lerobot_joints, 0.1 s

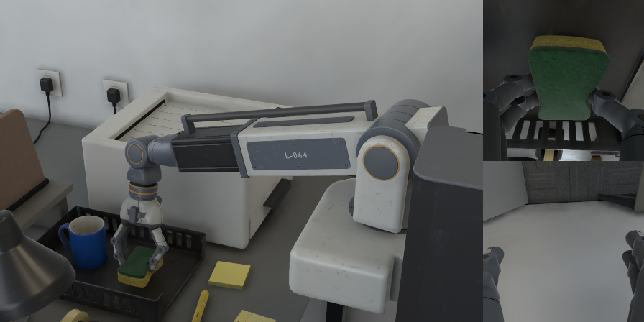R joints -16 111 252 0 -111 -74, 651 8 446, 0 0 -100, 0 100 0, 126, tips 0 -75 146, 12 74 147, -12 74 147. L joints 81 74 132 -15 -77 13, 71 694 54, -26 0 -97, 0 -100 0, 43, tips 0 30 146, 12 -31 146, -12 -30 147. Torso joints 687. Camera -1013 28 962, 82 33 -47, 37 -93 0
{"right_j1.pos": -16.4, "right_j2.pos": 111.4, "right_j3.pos": 251.5, "right_j4.pos": 0.0, "right_j5.pos": -111.3, "right_j6.pos": -73.6, "right_grip.pos": 100, "right_thumb_x.pos": 0.0, "right_thumb_y.pos": -74.9, "right_thumb_z.pos": 145.6, "right_index_x.pos": 11.5, "right_index_y.pos": 73.6, "right_index_z.pos": 146.7, "right_middle_x.pos": -11.5, "right_middle_y.pos": 73.6, "right_middle_z.pos": 146.7, "left_j1.pos": 81.0, "left_j2.pos": 73.6, "left_j3.pos": 132.0, "left_j4.pos": -15.1, "left_j5.pos": -76.5, "left_j6.pos": 12.9, "left_grip.pos": 34, "left_thumb_x.pos": 0.0, "left_thumb_y.pos": 30.0, "left_thumb_z.pos": 145.5, "left_index_x.pos": 11.5, "left_index_y.pos": -30.6, "left_index_z.pos": 146.4, "left_middle_x.pos": -11.5, "left_middle_y.pos": -29.9, "left_middle_z.pos": 146.6, "t1.pos": 687.0}

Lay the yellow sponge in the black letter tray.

{"right_j1.pos": -16.4, "right_j2.pos": 111.4, "right_j3.pos": 251.5, "right_j4.pos": 0.0, "right_j5.pos": -111.3, "right_j6.pos": -73.6, "right_grip.pos": 100, "right_thumb_x.pos": 0.0, "right_thumb_y.pos": -74.9, "right_thumb_z.pos": 145.6, "right_index_x.pos": 11.5, "right_index_y.pos": 73.6, "right_index_z.pos": 146.8, "right_middle_x.pos": -11.5, "right_middle_y.pos": 73.6, "right_middle_z.pos": 146.8, "left_j1.pos": 81.4, "left_j2.pos": 71.4, "left_j3.pos": 138.1, "left_j4.pos": -15.3, "left_j5.pos": -74.1, "left_j6.pos": 13.1, "left_grip.pos": 22, "left_thumb_x.pos": 0.0, "left_thumb_y.pos": 25.8, "left_thumb_z.pos": 144.4, "left_index_x.pos": 11.5, "left_index_y.pos": -26.6, "left_index_z.pos": 145.4, "left_middle_x.pos": -11.5, "left_middle_y.pos": -25.9, "left_middle_z.pos": 145.6, "t1.pos": 687.0}
